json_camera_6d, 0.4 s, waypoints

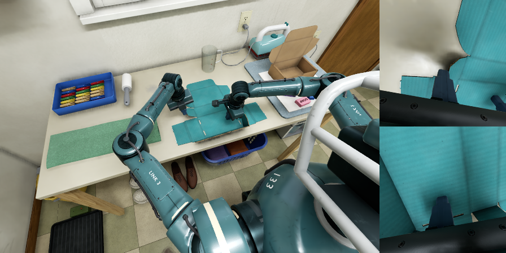R 189 -47 846, -1 42 91, -31 -86 40, 0. L -26 -70 834, 20 48 86, 93 -37 -1, 0. Base. Camera 705, -2 -54 -84
{"right": {"position": [0.189, -0.047, 0.846], "rotation": [-0.949, 0.281, -0.143, -0.315, -0.862, 0.396], "gripper": 0.000}, "left": {"position": [-0.026, -0.070, 0.834], "rotation": [-0.315, -0.797, 0.516, 0.928, -0.371, -0.008], "gripper": 0.000}, "base": [0.000, 0.000, 0.000]}

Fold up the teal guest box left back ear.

{"right": {"position": [0.189, -0.041, 0.855], "rotation": [-0.949, 0.278, -0.146, -0.314, -0.860, 0.403], "gripper": 0.000}, "left": {"position": [0.021, -0.086, 0.838], "rotation": [-0.308, -0.798, 0.518, 0.826, -0.495, -0.272], "gripper": 0.000}, "base": [0.000, 0.000, -0.001]}
